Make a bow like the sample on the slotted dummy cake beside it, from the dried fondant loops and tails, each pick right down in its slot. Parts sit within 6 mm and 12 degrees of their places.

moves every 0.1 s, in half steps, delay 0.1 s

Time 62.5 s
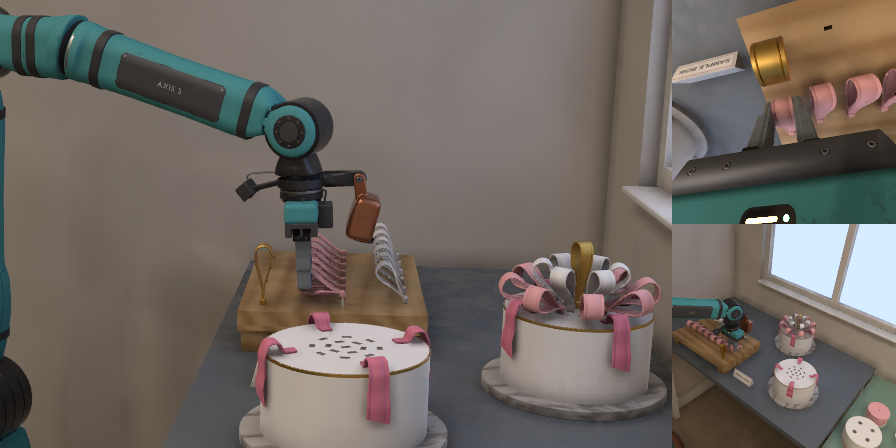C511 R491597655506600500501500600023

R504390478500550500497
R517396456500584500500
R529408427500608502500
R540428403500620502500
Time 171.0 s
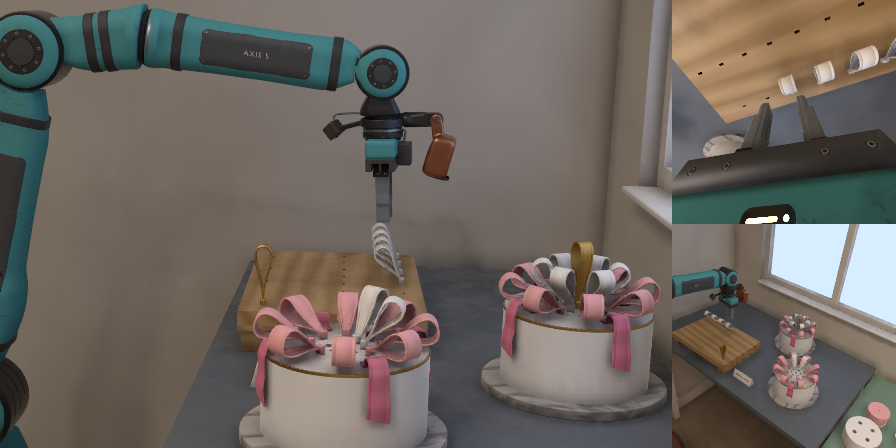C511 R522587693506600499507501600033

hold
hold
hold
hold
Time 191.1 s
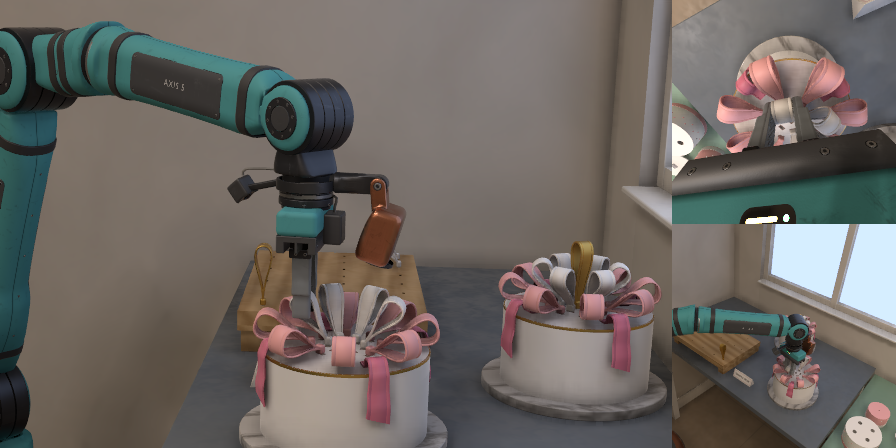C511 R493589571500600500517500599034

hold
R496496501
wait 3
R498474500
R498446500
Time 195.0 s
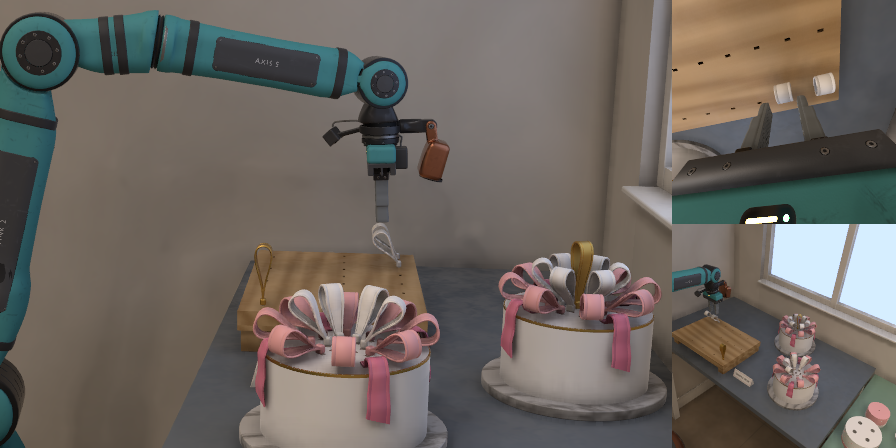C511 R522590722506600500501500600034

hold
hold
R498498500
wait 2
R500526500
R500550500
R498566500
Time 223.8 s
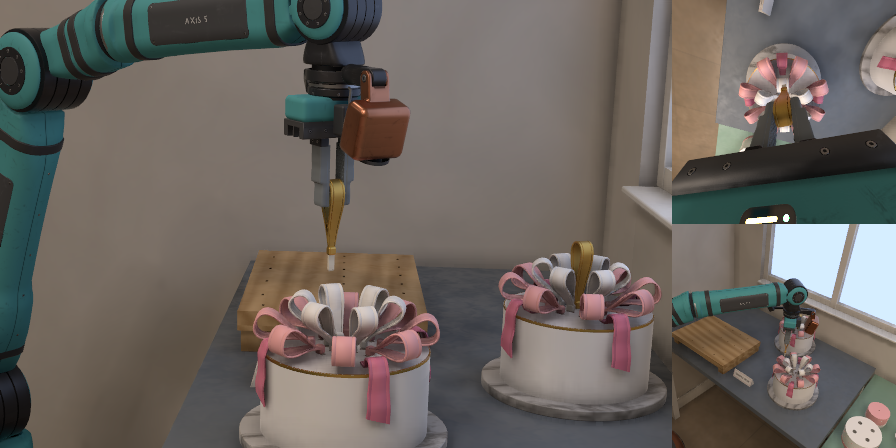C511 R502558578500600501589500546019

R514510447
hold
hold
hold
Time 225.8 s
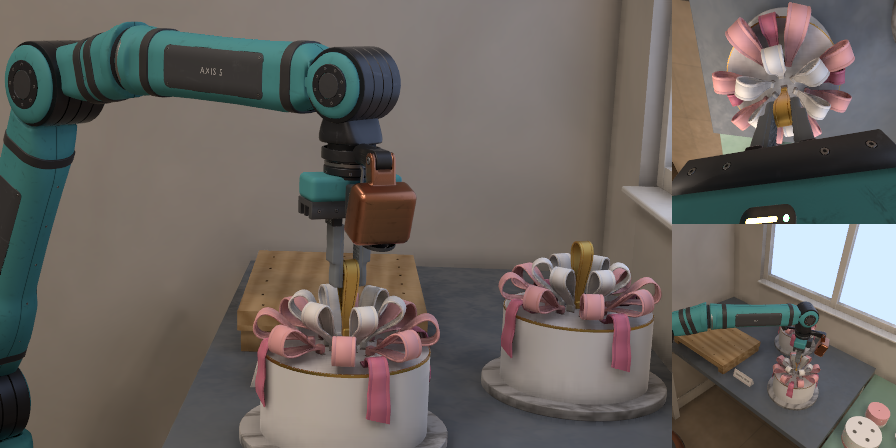C511 R505581569500600500593500535019

hold
hold
hold
R497498501500502500515
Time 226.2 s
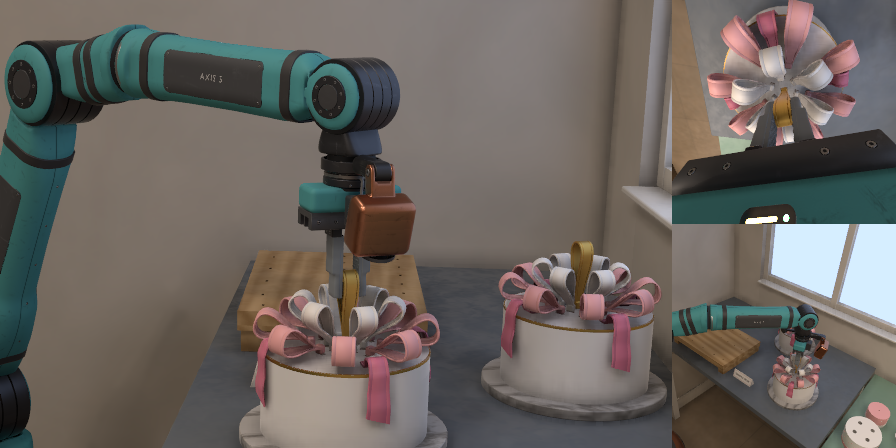C511 R505582569500600500593500535019

hold
hold
hold
hold
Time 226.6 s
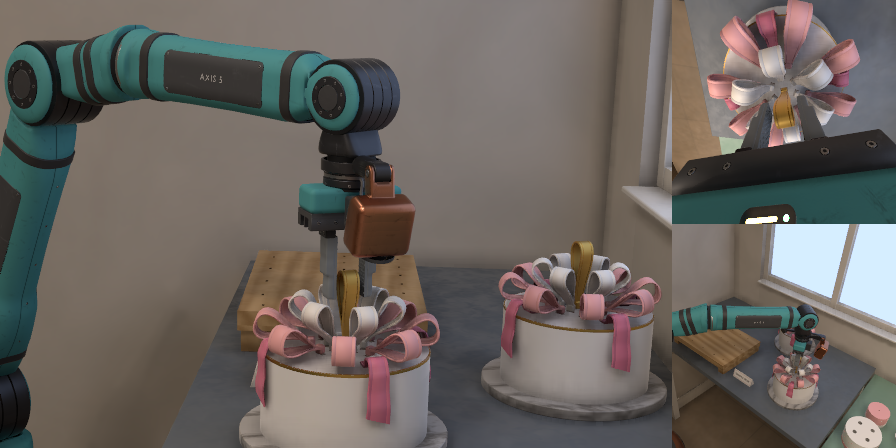C511 R505583569500600500594500535034

hold
hold
R497472501
R497446501
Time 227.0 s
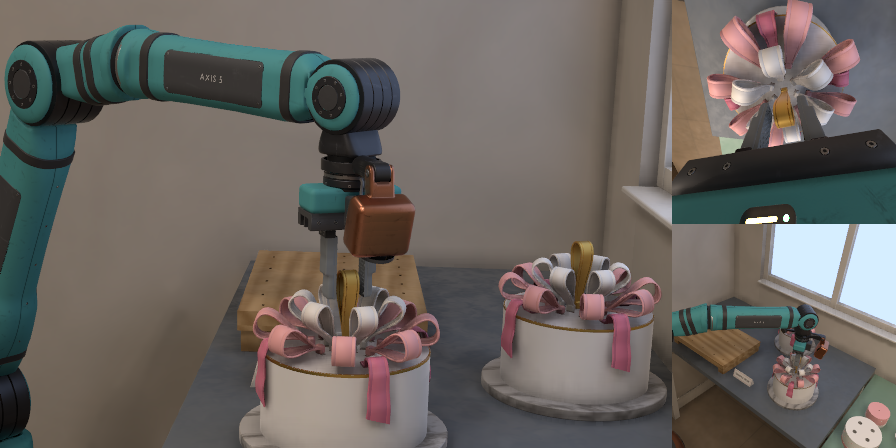C511 R505583569500600500594500535034

R497414501
R497396501
R497398501
R497414501
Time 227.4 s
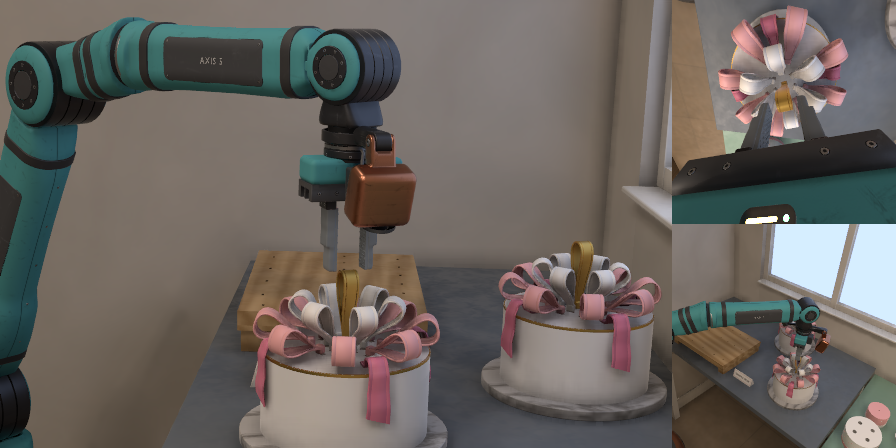C511 R505570569500600500594500535034

R497446501
R497472501
hold
hold
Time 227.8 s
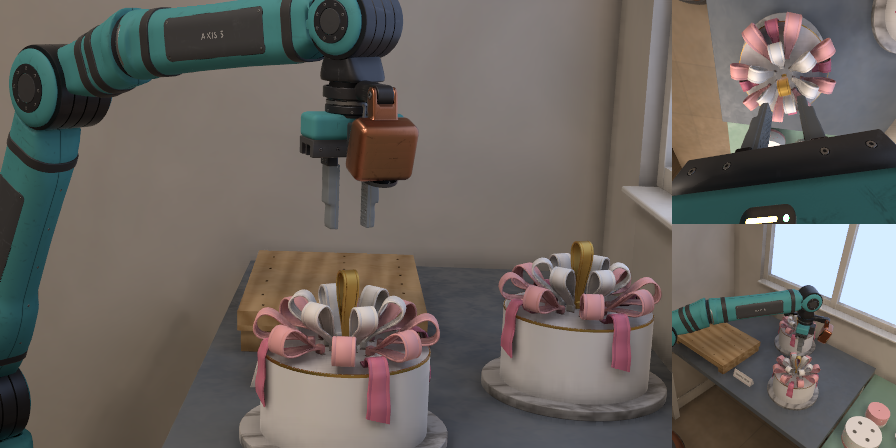C511 R505561569500600500594500535034

hold
hold
hold
hold
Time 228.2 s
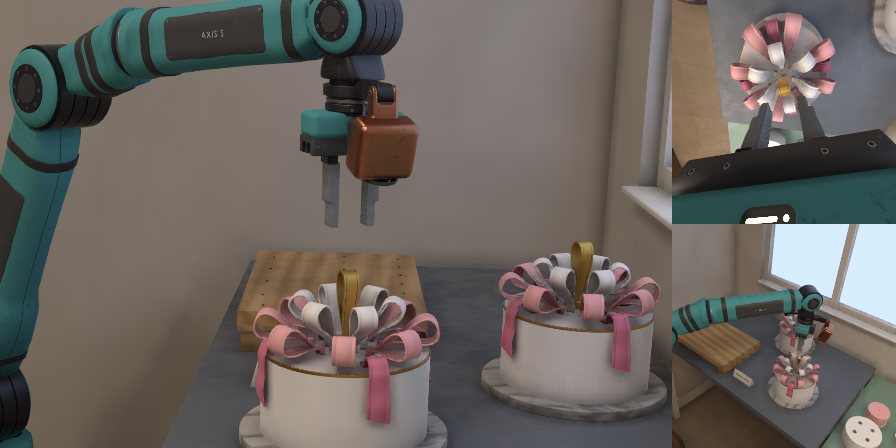C511 R505561569500600500594500535034

hold
hold
hold
hold
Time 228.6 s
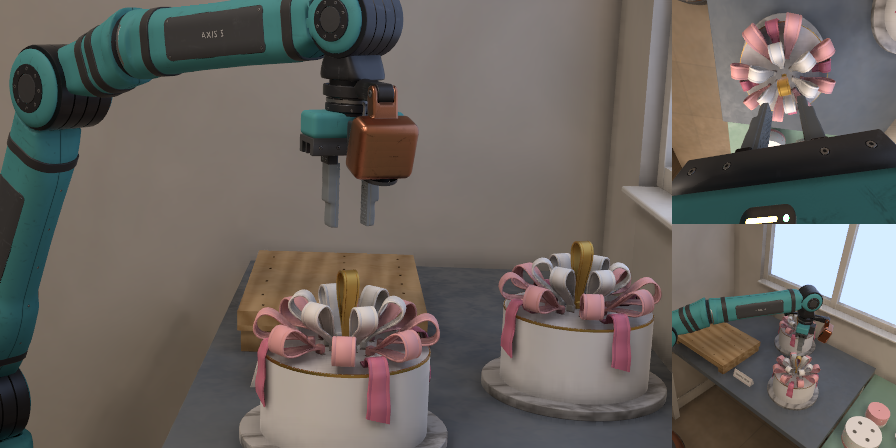C511 R505561569500600500594500535034

done
